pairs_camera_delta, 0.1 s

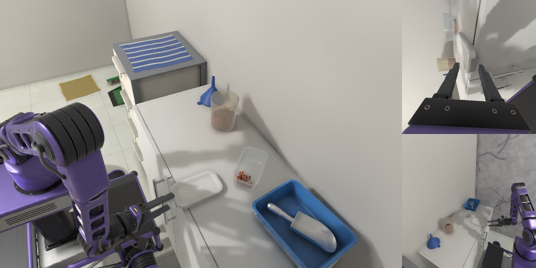R -104 216 882, 69 -21 70, -30 79 54, 46. Camera 799, 1 -71 -70

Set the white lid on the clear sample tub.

position x=+3 y=-8 z=+18 rotation rx=-0.1 ry=-0.1 rz=+0.0
